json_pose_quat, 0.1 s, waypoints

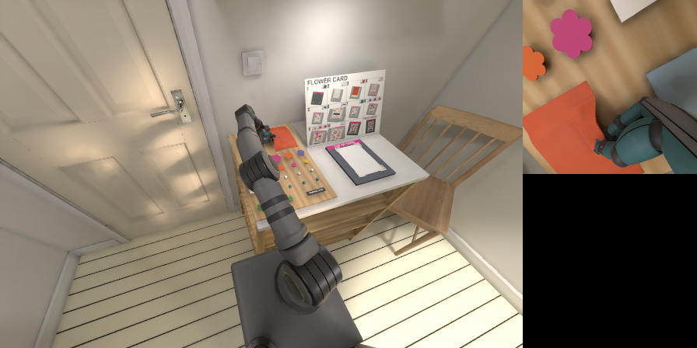R 641 -130 49, 23 -92 -33, 2 34 -94, 0, tips 15 34 104, 18 43 106, 7 44 105. Base. Head -18 50. Camera 14 135 579, 61 -20 -77, -31 -95 0
{"arm": {"position": [0.641, -0.130, 0.049], "rotation": [0.103, -0.058, 0.813, -0.571], "gripper": 0.000, "thumb": [0.015, 0.034, 0.104], "index": [0.018, 0.043, 0.106], "middle": [0.007, 0.044, 0.105]}, "base": [0.000, 0.000, 0.000], "head": [-0.313, 0.873]}

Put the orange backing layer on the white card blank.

{"arm": {"position": [0.641, -0.129, 0.047], "rotation": [0.102, -0.058, 0.793, -0.598], "thumb": [0.016, 0.063, 0.087], "index": [0.015, 0.018, 0.091], "middle": [0.004, 0.032, 0.098]}, "head": [-0.311, 0.873]}
